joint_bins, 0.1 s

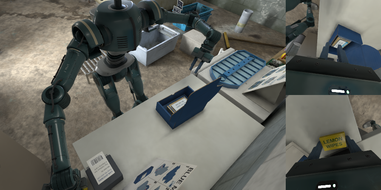R joints 66 57 -76 36 88 -76 -88, 483 -606 15, 0 0 -100, -92 40 0, 74. L joints 65 64 -60 106 104 -81 -51, 437 226 180, 1 -49 -87, 100 1 1, 26. Torso joints 444. Base. Camera 729 -523 802, -44 47 -77, 70 72 4

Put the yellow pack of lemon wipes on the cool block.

131 131 129 134 126 124 131 166 128 128 128 128 128 128 128 60 128 128 128 128
